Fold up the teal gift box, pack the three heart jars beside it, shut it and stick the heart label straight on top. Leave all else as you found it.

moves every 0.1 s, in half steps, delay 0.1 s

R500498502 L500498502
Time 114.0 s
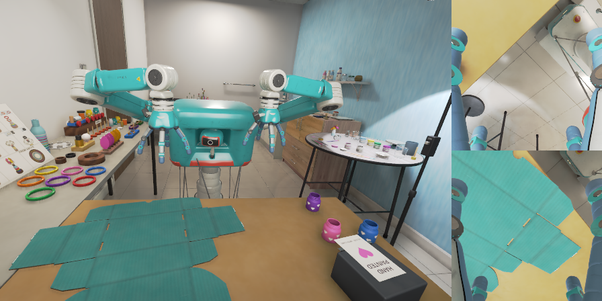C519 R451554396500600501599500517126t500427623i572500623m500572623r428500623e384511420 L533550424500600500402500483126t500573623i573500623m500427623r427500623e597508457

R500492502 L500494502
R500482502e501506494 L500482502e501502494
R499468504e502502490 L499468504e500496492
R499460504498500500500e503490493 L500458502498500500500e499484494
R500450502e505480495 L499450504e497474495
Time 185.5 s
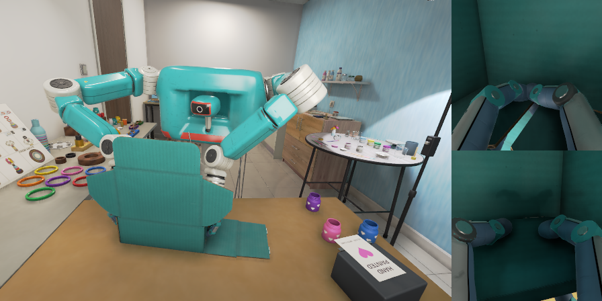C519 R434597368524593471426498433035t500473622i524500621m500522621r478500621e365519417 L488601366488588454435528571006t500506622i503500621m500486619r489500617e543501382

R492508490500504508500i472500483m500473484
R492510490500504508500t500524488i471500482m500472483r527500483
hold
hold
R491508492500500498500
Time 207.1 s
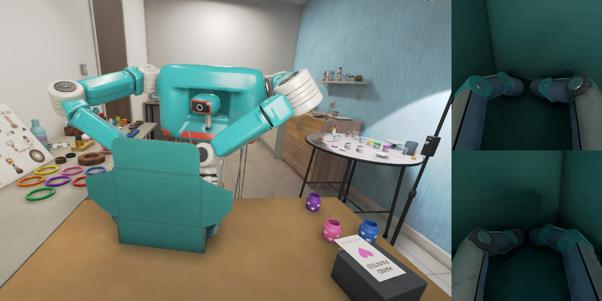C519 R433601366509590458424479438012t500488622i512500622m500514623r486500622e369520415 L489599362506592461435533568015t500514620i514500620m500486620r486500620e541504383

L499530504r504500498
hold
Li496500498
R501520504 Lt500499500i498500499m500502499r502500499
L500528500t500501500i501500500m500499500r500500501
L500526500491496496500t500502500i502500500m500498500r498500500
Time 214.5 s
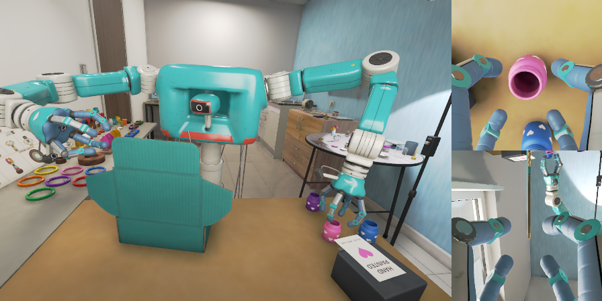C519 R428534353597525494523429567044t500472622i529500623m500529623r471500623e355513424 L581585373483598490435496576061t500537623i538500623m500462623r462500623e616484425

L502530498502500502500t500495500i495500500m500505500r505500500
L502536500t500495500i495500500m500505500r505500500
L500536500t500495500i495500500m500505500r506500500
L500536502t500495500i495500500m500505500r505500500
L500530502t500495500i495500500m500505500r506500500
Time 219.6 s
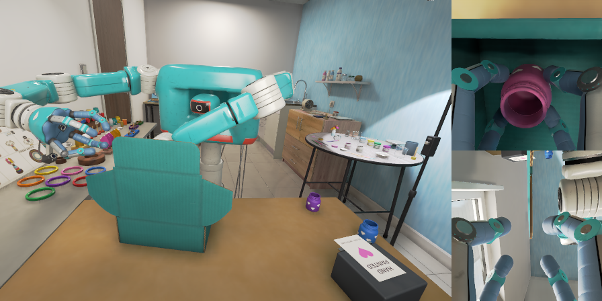C519 R428534352597525494523429567044t500472622i529500623m500529623r471500623e355513424 L449591369481598491435495576049t500531623i532500623m500469623r469500623e522505387

L581442522504512503500t500507500r493500500
L603450528504514503500
L608458531502514502500
L612466533502516502500
L613472536503516505500e612460509
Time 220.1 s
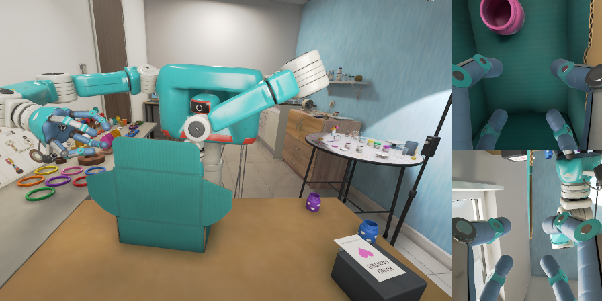C519 R428534353597525494523429567044t500472622i529500623m500529623r471500623e355513424 L475579375478597495446492584062t500538623i538500623m500462623r462500623e550491383

L613478538503516505500
L613486538504516503500
L615494538504516503500
L615500538501516504500
L613504538501516504500e606492553
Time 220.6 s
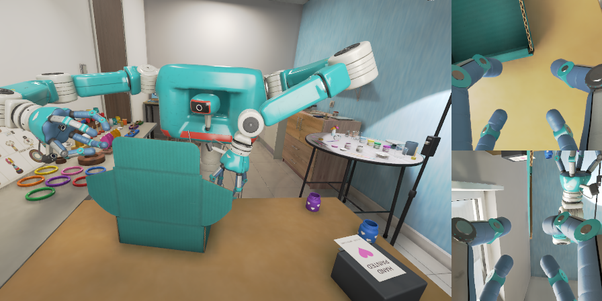C519 R428534352597525494523429567044t500472622i529500623m500529623r471500623e355513424 L506576385473596501459488590062t500538623i538500623m500462623r462500623e581485391

L613508538501514504500e600492562
L613508536502512502500
L615508536504512503500
L615508536503512505500
L615508536501512504500
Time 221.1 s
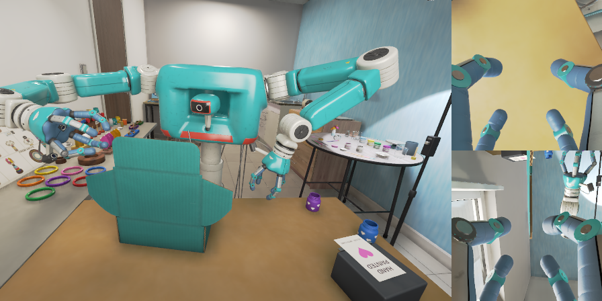C519 R428534352597525494523429567044t500472622i529500623m500529623r471500623e355513424 L537579394469595506470485594062t500538623i538500623m500462623r462500623e608484412

L615508536500512502500
L615508536500512502500
L614508534501512504500
L613508536501512504500
L613510536500510502500
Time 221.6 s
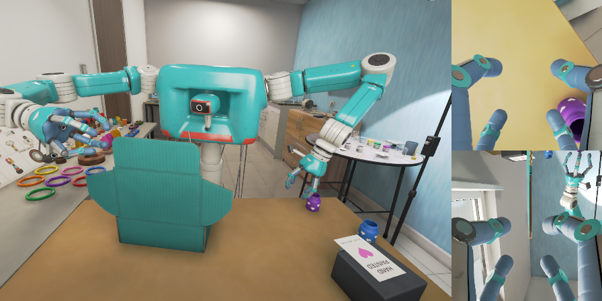C519 R428534353597525494523429567044t500472622i529500623m500529623r471500623e355513424 L568582404467594509480484597062t500538623i538500623m500462623r462500623e622483439

L605512536500510502500
L565508522
L523502508
hold
hold
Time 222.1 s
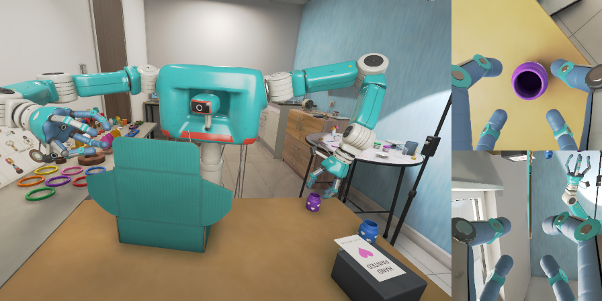C519 R428534352597525494523429567044t500472622i529500623m500529623r471500623e355513424 L583584408466594510485484597062t500538623i538500623m500462623r462500623e624482449

L494518501t500496500i496500500m500504500r504500500
L490538498500502500500t500495500i495500500m500505500r505500500
L492544499t500495500i495500500m500505500r505500500
L496540499t500495500i495500500m500505500r505500500
L498536500t500495500i495500500m500505500r505500500
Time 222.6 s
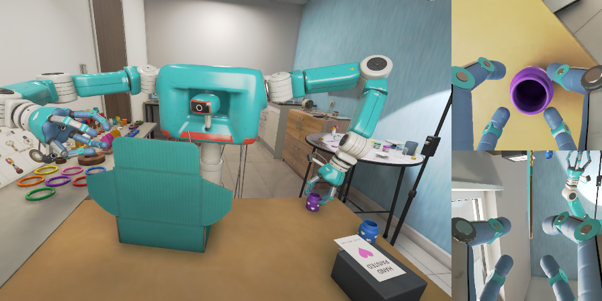C519 R428534352597525494523429567044t500472622i529500623m500529623r471500623e355513424 L581593408466594511486483598051t500532623i533500623m500467623r467500623e623486441

L500532502t500495500i495500500m500505500r505500500
L500520500t500500501i495500500m500505500r505500500
Lt500501500i499500500m500502500r501500500
Lt500495498i493500498m500506498r506500498
Lt500490497i486500496m500512496r513500496
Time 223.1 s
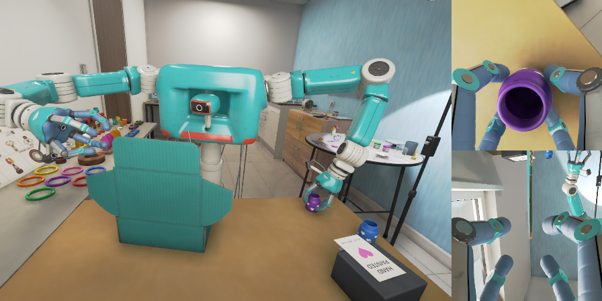C519 R428534353597525494523429567044t500472622i529500623m500529623r471500623e355513424 L581597408467594511486484598044t500529623i530500624m500471623r471500623e622488437

Lt500487496i482500493m500517494r517500494
Lt500489496r517500494
Lm500516494
hold
L500494502
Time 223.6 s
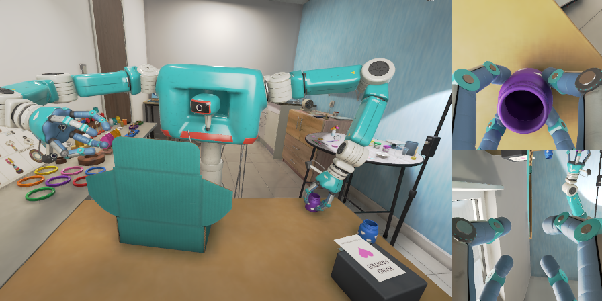C519 R428534353597525494523429567044t500472622i529500623m500529623r471500623e355513424 L581597408467594511486484598041t500527623i528500623m500472623r472500623e623488437

L492476499
L479456494500496500500
L439456478500490500500
L401466465500486500500
L382470457500486500500
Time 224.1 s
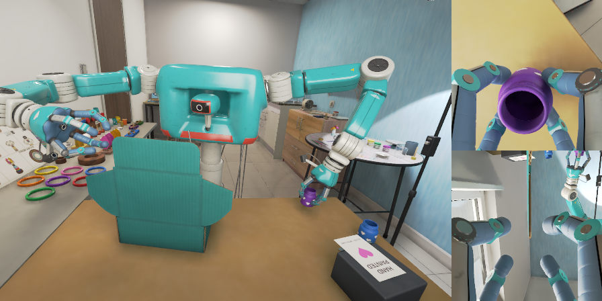C519 R428533353597525494523429567044t500472622i529500623m500529623r471500623e355513424 L569590404466594509480484597041t500527623i528500623m500472623r472500623e621486435

L378468457500486500500
L379466461500484500500
L381466463500484500500
L381466463500484500500e436500410
L379464461500486500500
